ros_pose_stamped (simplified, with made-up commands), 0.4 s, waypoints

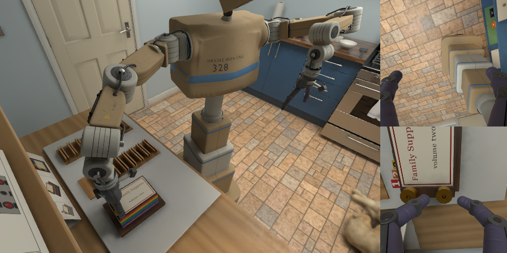R 378 -621 142, -1 -1 -100, 99 17 -1, 40, tips 0 -29 146, 0 28 147. L 322 217 266, -3 -1 -100, 0 -100 1, 126, tips 0 72 146, 0 -71 147. Base. Camera 759 -580 786, -65 37 -67, 47 88 4
right_pose: {position: {x: 0.3780, y: -0.6208, z: 0.1417}, orientation: {x: -0.644, y: -0.765, z: 0.006, w: 0.002}}
right_gripper: {position: 0.0403}
right_thumb: {thumb_x: 0.0000, thumb_y: -0.0288, thumb_z: 0.1460}
right_index: {index_x: 0.0000, index_y: 0.0281, index_z: 0.1465}
left_pose: {position: {x: 0.3218, y: 0.2174, z: 0.2655}, orientation: {x: 1.000, y: 0.000, z: -0.014, w: 0.003}}
left_gripper: {position: 0.1261}
left_thumb: {thumb_x: 0.0000, thumb_y: 0.0718, thumb_z: 0.1460}
left_index: {index_x: 0.0000, index_y: -0.0712, index_z: 0.1472}
base: {forward: 0.0000, left: 0.0000, turn_left: 0.000}

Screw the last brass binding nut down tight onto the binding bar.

right_pose: {position: {x: 0.3345, y: -0.5797, z: 0.1945}, orientation: {x: -0.644, y: -0.765, z: 0.006, w: 0.003}}
right_index: {index_x: 0.0000, index_y: 0.0279, index_z: 0.1465}
left_pose: {position: {x: 0.3209, y: 0.2176, z: 0.2658}, orientation: {x: 1.000, y: 0.000, z: -0.014, w: 0.003}}
left_thumb: {thumb_x: 0.0000, thumb_y: 0.0721, thumb_z: 0.1460}
left_index: {index_x: 0.0000, index_y: -0.0711, index_z: 0.1472}
